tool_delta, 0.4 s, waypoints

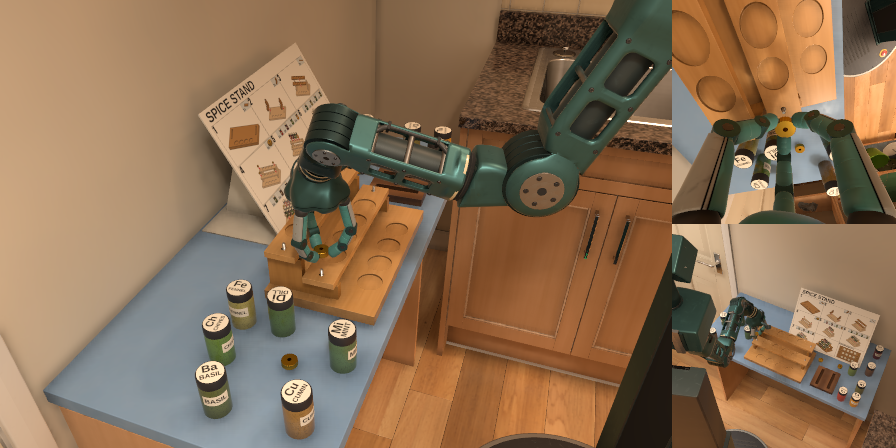R -40 560 735, 0 100 0, 41 0 -91, 20, tips 0 -17 152, 17 10 152, -16 9 152. Base. Camera 680, -2 57 82, 100 3 0

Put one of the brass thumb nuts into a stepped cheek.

R499499513500500500485t500507497i489493495m511494495 B500500500
